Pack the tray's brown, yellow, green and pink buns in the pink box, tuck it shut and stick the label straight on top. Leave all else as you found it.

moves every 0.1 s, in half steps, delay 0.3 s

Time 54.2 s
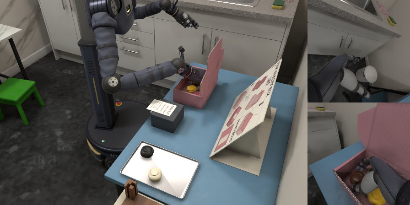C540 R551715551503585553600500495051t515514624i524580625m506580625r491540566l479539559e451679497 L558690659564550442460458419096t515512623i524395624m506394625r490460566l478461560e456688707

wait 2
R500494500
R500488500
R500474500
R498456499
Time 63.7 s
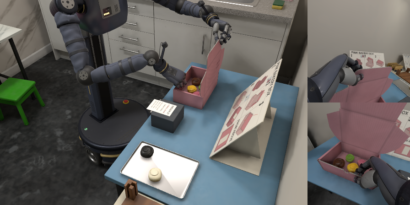C540 R528707532520590539589500454000t516539624i523552625m506553625r490540565l479539559e418682517 L573656543480552417418537543000t517460624i526446626m505450623r490460563l479461557e537662666

Rt502525489r500500497 L487510505482500466500
Ri497486494r500501497l500500498 L489514506482500466500t499474488i494519491m500506496r500499497l500499498
L491516505482500466500i491517492m499505497l500499498
L492520503482502466500
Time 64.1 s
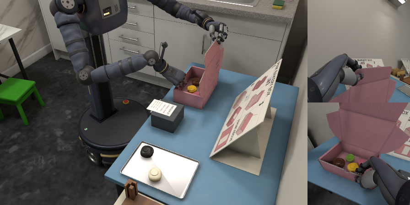C540 R528707533520590539589500454000t516540624i523552625m507552624r490540561l479539555e418682517 L571657544493544411430561536000t518460624i526445626m506450623r490460560l479460555e531669669

Rr500501498l500501498 L494528504483500464500t495474488i491520491m499504498r500499498l500499498
L497534503485500465500t495477489i493523490m499506497
L497540501484500467500
Ri497485493r499501499l500501499 L501542498483500469500t494480491i496524490m500509495r499499499
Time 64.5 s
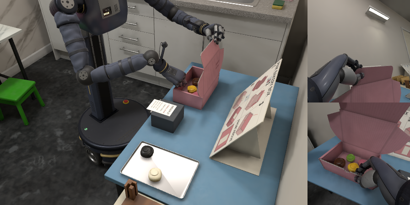C540 R528706533520590538589500454000t515540624i523553625m506552624r490540558l479539553e418682517 L569658545502532405448581527000t520458624i526442627m506450623r490459558l478459552e527674669

L504538500486500472500
L504530500489500475500
Rt502525488m499489494r500502499l500501500 L504522500493500482500t494477489i493518492
L504516500496500489500
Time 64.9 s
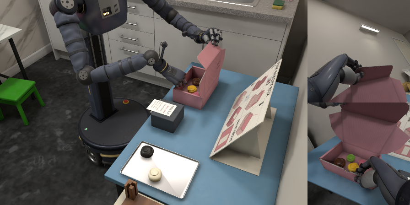C540 R528706533521590538589499454000t516540624i524553625m506552624r490541557l479541551e418682517 L567662545509517402472595514000t520457623i526444627m505447624r490458556l478459551e524678666

hold
L503506497
hold
hold
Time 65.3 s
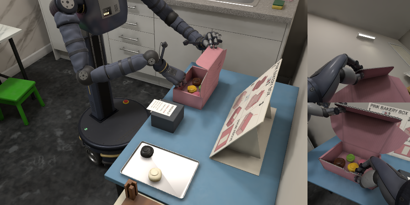C540 R528706533520590538589500454000t516540624i525552625m508552624r490543556l478542551e418682517 L568666546510509401486599507000t519459624i528447626m507448624r490457556l478458551e523679662

Rt500513495i497493497m498495497 L503502499503500503500t496487495i495508497m499505497
Rt500501500i500499500m500499500 L503500499505500509500t499500500i500501500m500501500
Rt500499500i500502500m500502500 L503496497510502517500t500501500i501499500m500499500
R500498500t500498500i501503500m501503500 L502492496514504523500t500503500i501498499m500498500
R500492500t500497499i500504499m501504499 L500488496518504530500t500504500i501495500m500496500
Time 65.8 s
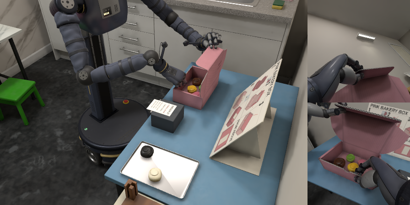C540 R528706533520590538589500454000t516540624i525552625m508552624r490543556l478542551e418682517 L568666545510509401485599507000t519460624i528447626m507447624r490457556l478458551e523679662

R501480498t500492500i501509500m500508500r500499502l500499501 L500486496519502532500t499508500i500491500m500492500r500501502l500501501
R500464496t499487500i500513500m499513501r500496504l501498505 L501482498518502534500t497512500i497486499m500486500r501503503l501502505
R497448488503502499500t499490500i499511500r500499505l500499503 L500482500520500535500t497510500i494486498m499489500r500502506l500501504
R490436472505506498500i498506500m498507501r500497505l501499506 L503482503521498533500t497506500i495492499r500501504l501502504
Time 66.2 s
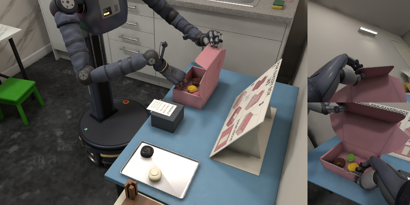C540 R528706533520590539589500454003t516537624i525555625m508555624r490543556l478542551e418682517 L567664545506519402470594516004t520462624i530443626m507444625r490457556l478458551e525677666

R485432454506512496500t500499500r500500506l501499504 L506486511519496530500t498503500i497500500m499499501r500500503l500501504
R486430437507514494500 L511488520520494529500r500500502l501501504
R491432426509514495500l500500502 L518490530520490529500r500500502l500499503
R506438417509514495500r500500502l500500501 L523490536521486527500i500502500r500500502l501500502
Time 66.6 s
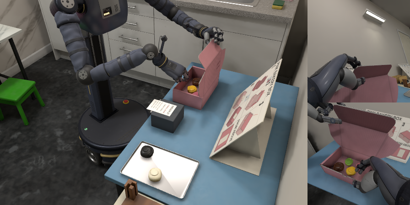C540 R527695530522589540588500452027t515525624i525568625m507568625r490541561l478540555e419679514 L568661545499534406448580529029t517474624i525428625m507432625r490460561l478460555e527673670

R522446416506512496500 L524494539524486526500r500500502
R535450415504510495500 L525498533524486526500r500500502
R544454414504508495500 L527500527524486526500r500500502
R547456413503508497500 L525504518524486526500
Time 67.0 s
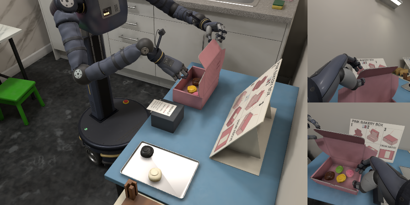C540 R526680514530586542582499443028t515525624i524568625m506568625r490540565l479539559e418674508 L571659551497548412430562536028t516475624i524431625m506432626r490460563l478461559e528670675

R544458419503508497500 L526504511525484524500
R540476439504510495500 L527506508525484524500
R535498465504512495500 L525506507524486526500
R529522493504512495500 L525506507524486526500
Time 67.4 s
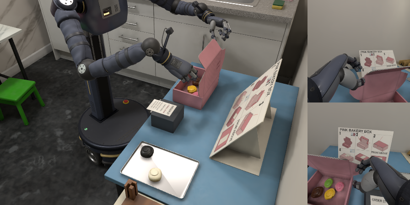C540 R535670495535583543578500438028t515525624i524568625m506568625r490540566l479539559e427664503 L577660558495562421416540537028t516475624i524432625m506432626r490460566l479461560e531665676

R525538513503508497500 L525508507523486523500
R520542520e503516512 L521514503520488520500e522480470
R518534519501502498500 L514522497516490518500
R511524514 L506534492510494511500
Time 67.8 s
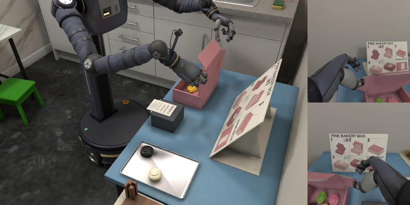C540 R543668487541581543573500432028t515525624i524568625m506568625r490540566l479539559e434660504 L582662560490573433406516531028t516475624i524432625m506432626r490460566l479461560e536662670

R507514510 L497544486507496505500
R502506505 L494546484
L494542484
R500500500 L496530489
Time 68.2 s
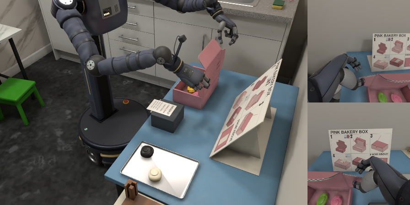C540 R547676490542580543572500430028t515525624i524568625m506568625r490540566l479539559e435663507 L585667560485579441403501526028t516475624i524432625m506432626r490460566l479461560e539660664

L499516493
L499508497
hold
hold
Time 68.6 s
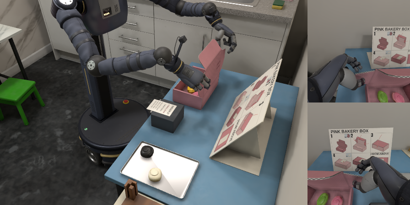C540 R548677491542580543572500430028t515525624i524568625m506568625r490540566l479539559e435663507 L584676557485580442403499525028t516475624i524432625m506432626r490460566l479461560e538663662

hold
Rt500504500i500495500m500495500 Lt499495500i500504501m500506500
hold
Rt500504500m500495500 Lt500495500i500505500m500506500
Rt500504500i500495500m500495500 Lt500495500i500507500m500506500
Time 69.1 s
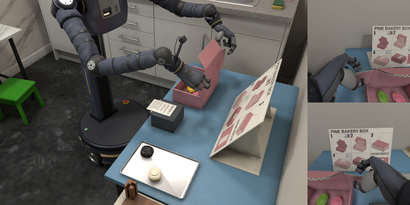C540 R548677491542580543572500430027t515526624i524568625m506568625r490540566l479539559e435663507 L584677556485580442403500525028t515475624i524432625m506432626r490460566l479461560e537664662

Ri500495500m500495500 Lt500496500i500507500m500506500
Rt500504500i500495500m500495500 Lt500495500i500506500m500506500
Rt499504500i500495500m500495500 Lt500495500i499507500m500506500
Rt499504500i500495500m500495500 Lt500495500i500507500m500506500
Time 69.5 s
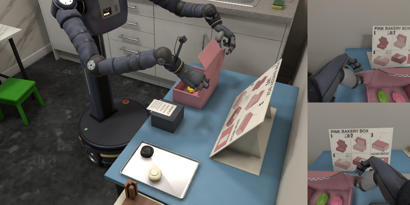C540 R548677491542580543572500430016t516531624i524562625m506562625r490540566l479539559e435663507 L584677556485580442403500525014t515468625i524439626m506440626r490460566l479461560e537664662

Rt500504500i500495500m500495500 Lt500495500i500506499m500505499
Rt500505500i500495500m500495500 Lt500495498i499504498
Rt500505500i500495500m500496500 Lt502485494i498507496m499508495r500499498l500499498
Rt501509497i499496498m500496497r500500499 Lt503475489i497510495m499512493r500500497l500500497
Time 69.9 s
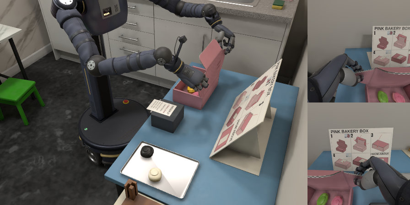C540 R548677491542580543572500430006t515535624i524556626m506555625r490540566l479539559e435663507 L584677556485580442403500525003t515464625i524447626m506446626r490460566l479461560e537664662

Rt502519492i497492496m499491494r500500497l500500497 Lt504473488i497512495m499514492l501500497
Rt503527487i496490494m499487491l501500497 Lr500500497l501500497
R497498501498504499500t503525488i497490495r500500497 L499498502500498500500m498514492r500500497
R495498502498508499500t503525489i498488495m497486493r500500497l501501498 L497498503498494499500t503474488l500500498
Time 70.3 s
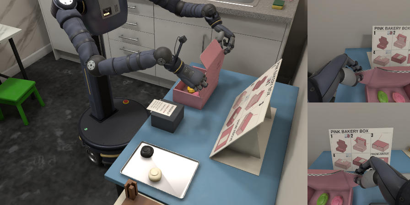C540 R548677491542580543572500430000t515537625i524551625m507553626r490540566l479539559e435663507 L584677556485580442403500525000t515461624i523450624m506447626r490460564l479461558e537664662

R491500505500514500500m496486493l501500498 L492498503498486499500r500500497l500500498
R488502508500524500500i497489495r500500497l500500498 L487500505499476497500
R484502511499532497500r500500497l500500498 L482500505499468497500r500499497l500499498
R482502512497536497500 L480500506499466497500
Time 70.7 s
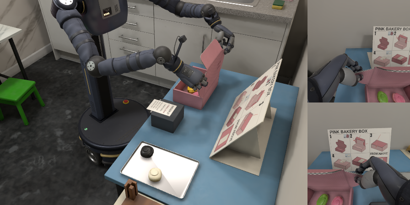C540 R547677491544580541569499428000t515539624i524550625m509553625r490540562l479540556e435664508 L584677556487580441402500521000t514461624i524451625m504447625r490460561l479461555e537664662

R483502514499538497500t505525488r500501497l500501498e489522515 L481500505498464499500
R485502515501538498500e492510508 L479500504498462499500r499499498l500499499
R486502518502538501500e500504504 L476500500498462499500
R488504523502538501500r499501499l500501499e508500506 L473502497500462500500
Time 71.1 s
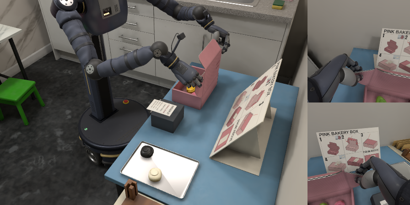C540 R544677493554579528550497413000t513539624i522550624m503553625r490540559l479540553e432670511 L581677557503579439400502498000t513462624i523451624m503447626r490459558l479460553e534669660

R492504529500538500500e516506518 L469502491499462502500m502516491r500498499l500499499
R495504537503538499500e527510534 L465502485499464502500
R500504544503534499500t505524489m502485491r500501499 L462502477499468502500
R506506551501528498500 L459504469498472499500i496513494m499514492
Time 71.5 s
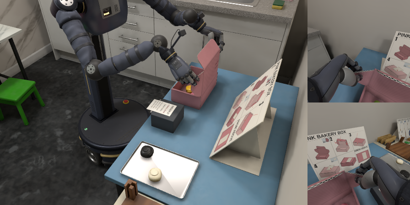C540 R541677497561579511523497403000t513539623i522550624m503553625r490541557l478541552e431672512 L576677558521578441405502469000t512461624i523451625m503446626r490458556l478459552e531674653

R504510550498520495500i498487494m502488493r500502499l500500499 L458508471496478494500
R497516547495512487500t502524489i497485493m501490495 L459512478492488488500i495516492m498510494
R489524541491504481500t499525489i497485494m502493496 L459520489488496482500i495517492m497509495e481520509
R481530538485500474500 L459528499485502474500t500474488i495517493
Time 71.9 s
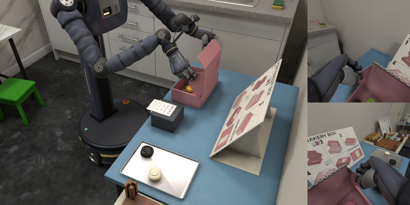C540 R541677504564577496498497400000t516539623i523554625m504549623r490542556l478542551e437674520 L569677555535577447415502447000t517461624i525447626m507450624r490457556l478458551e526678640

R476538531483496469500t495525488i497482492m500494496 L461536505483504469500
R476542529484494467500e431538507 L464542508483504469500t499474488i497518492m502506497
R479546528483494469500t493524488i495484493m498492496e438532508 L466548507482506470500
R484548526481494468500e442528512 L471550507482506470500
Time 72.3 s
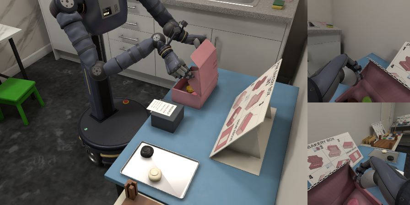C540 R536681510575564484490488401000t521539624i524556626m508550623r490543556l478542551e432681525 L562680555551563442420511441000t518461624i523445626m504452623r490457556l478458551e522682641

R483548519481494468500t492525488m498494497e448528519 L474548508483506469500t495475488i499521490
R482548512484494471500i494483492m498494497e455524524 L479544508483506469500
R487544510487494479500 L482538505486506477500
R494532508491496485500 L487528501491506485500t493475488i496517493m498506497
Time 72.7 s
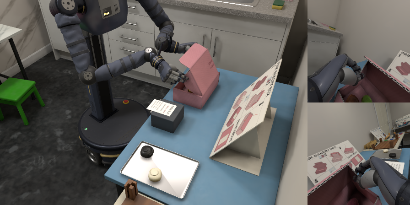C540 R531688513589540477486477404000t520539624i525554626m507549623r490543556l478542551e418688527 L557689559565541436424522438000t520461624i519446626m507450624r490457556l478458551e515687651

R498520504495496491500i499482492m500493497 L493518497497506492500
hold
Lt493475488i499520491m500507496
R503506503t495524488i502482492
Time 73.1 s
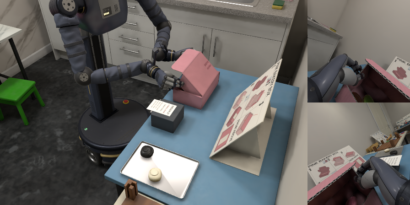C540 R528694514594524475483471406000t517539624i519554625m505550623r490543556l478542551e411692530 L554694561569524432428528437000t519461624i522446626m506450624r490457556l478458551e511689656

hold
Rt494524488
Rt493524489i500485494 Lt496487495i500510496m499504498
L498502495t499500500i499500500m499500500
